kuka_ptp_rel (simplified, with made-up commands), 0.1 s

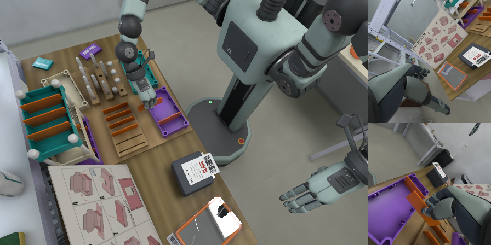R joints 125 25 45 100 14 -34 -89, 473 -37 905, -1 1 -100, -2 100 1, 0, tips 13 33 105, 18 46 105, 4 45 105, -11 44 102. L joints 160 -3 -86 109 -76 -30 -19, 341 447 1118, 0 0 -100, -100 0 0, 81, tips 13 10 103, 18 -89 104, 3 -89 105, -11 -90 102. Torso joints 651. Base. Camera 631 345 1576, -30 -33 -90, -84 54 8

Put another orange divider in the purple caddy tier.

R: PTP_REL {A1 0.85, A2 1.65, A3 -0.87, A4 3.25, A5 -0.31, A6 1.39, A7 -1.12}
L: PTP_REL {A1 -0.04, A2 0.05, A3 0.05, A4 -0.07, A5 0.02, A6 0.03, A7 0.04}
